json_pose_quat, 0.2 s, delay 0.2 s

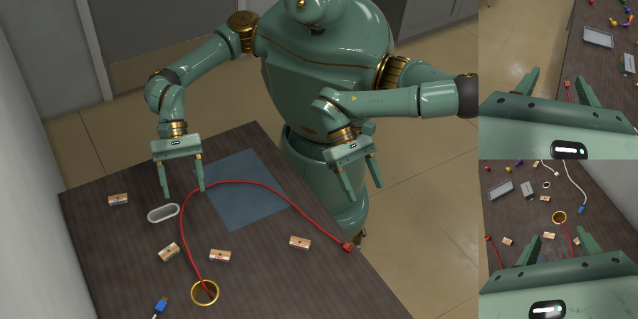R 746 -68 187, 56 51 -65, 68 -73 0, 70. L 527 285 157, 39 65 -65, 86 -51 1, 70. Camera 1307 419 1075, -58 -35 -74, -49 87 -2
{"right": {"position": [0.746, -0.068, 0.187], "rotation": [0.151, -0.847, -0.332, -0.387], "gripper": 0.070}, "left": {"position": [0.527, 0.285, 0.157], "rotation": [0.206, -0.788, -0.451, -0.365], "gripper": 0.070}}

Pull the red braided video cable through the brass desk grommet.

{"right": {"position": [0.747, -0.068, 0.186]}, "left": {"position": [0.522, 0.293, 0.164], "rotation": [0.214, -0.786, -0.452, -0.363]}}
